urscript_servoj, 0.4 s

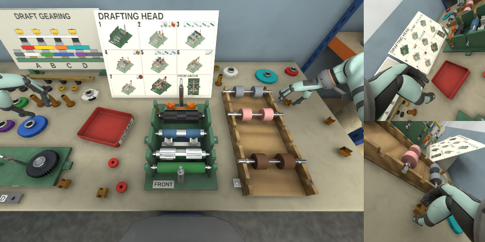R joints 54 56 -7 54 123 -112 -38, 590 -426 21, 0 0 -100, 37 93 0, 31, tips 12 17 105, 18 61 105, 3 61 105. L joints 119 123 -96 132 119 -63 26, 417 343 192, 0 0 -100, -90 43 0, 26, tips 12 -20 104, 18 -58 106, 3 -59 105. Torso joints 160. Base. Head 0 42. Camera 197 0 460, 56 0 -83, 0 -100 0
servoj([0.9402, 0.9748, -0.1299, 0.9437, 2.1478, -1.9495, -0.6589]) # right
rq_move(156) # right
set_thumb([0.012, 0.017, 0.105]) # right
set_index([0.018, 0.061, 0.105]) # right
set_middle([0.003, 0.061, 0.105]) # right
servoj([2.0793, 2.1395, -1.6836, 2.3051, 2.0728, -1.1068, 0.4558]) # left
rq_move(174) # left
set_thumb([0.012, -0.020, 0.104]) # left
set_index([0.018, -0.058, 0.106]) # left
set_middle([0.003, -0.059, 0.105]) # left
set_torso([0.160])
set_base([0.000, 0.000, 0.0000])
set_head([0.0015, 0.7338])

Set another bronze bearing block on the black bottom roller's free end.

rq_move(192) # right
set_thumb([0.012, 0.023, 0.105]) # right
set_index([0.018, 0.056, 0.105]) # right
set_middle([0.003, 0.056, 0.105]) # right
rq_move(175) # left
set_base([0.000, 0.000, 0.0003])
set_head([0.0004, 0.7319])
